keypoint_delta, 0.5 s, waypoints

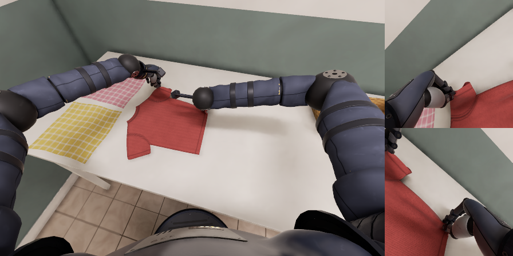R 49 523 483, 3 99 13, 22 -13 97, 0, tips 16 38 125, 22 51 126, 6 50 126, -13 47 121, -28 49 109. L -165 476 578, 3 99 13, -22 13 -97, 0, tips 14 -45 124, 22 -53 127, 4 -46 124, -12 -47 121, -28 -49 109. Base. Head -5 55. Camera 559, 0 82 57, 100 0 0

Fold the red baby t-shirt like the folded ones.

R499498497t503535482i496479490m499490494r500501500l500500500 L497496489500501503500500503t506468482i497522490m501505497r500499500l500500500 B500500501 E500500
